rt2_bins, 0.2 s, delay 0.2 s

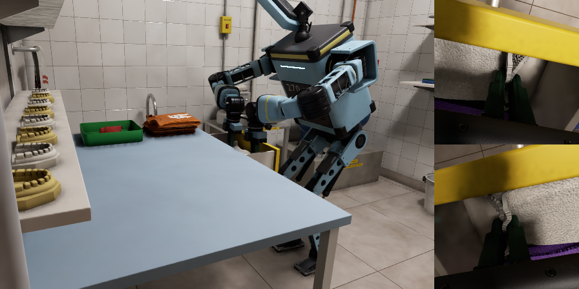R 416 -124 676, 2 -12 -99, 1 99 -12, 7. L 414 94 676, 4 10 -99, -1 99 10, 7. Base. Camera 1174 1224 1129, -44 -85 -28, -89 45 3

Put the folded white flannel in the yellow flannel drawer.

0 128 128 127 128 128 128 238 128 128 127 128 128 128 238 128 128 128
